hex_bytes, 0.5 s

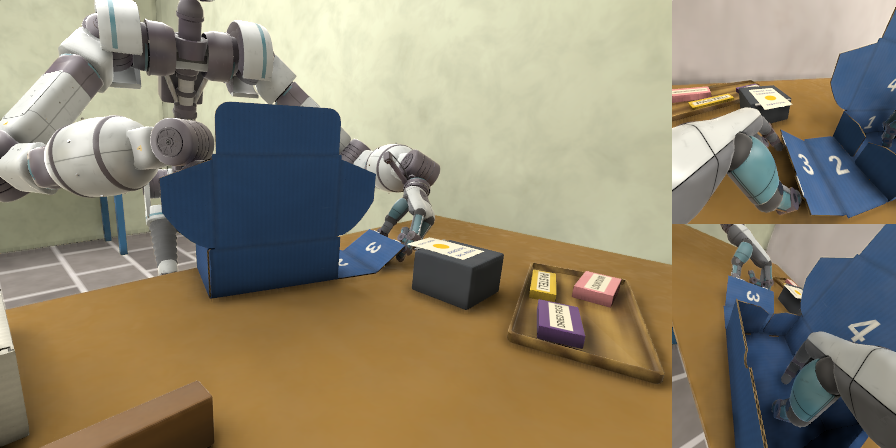R -150 252 681, 1 100 -1, 97 -1 -24, 17, tips 21 33 154, 22 85 155, 9 55 93. L 132 251 821, -56 78 -28, -45 0 90, 47, tips 22 -12 153, 21 -106 155, 9 -54 93. Base. Camera 276, 1 24 97, 100 -4 0

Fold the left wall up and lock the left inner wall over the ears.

800800800800800800CE67FE7EF8017FF7F38068008008009E280291F8058F6856BCA80179F7F480C86C7F38008007D6800800800
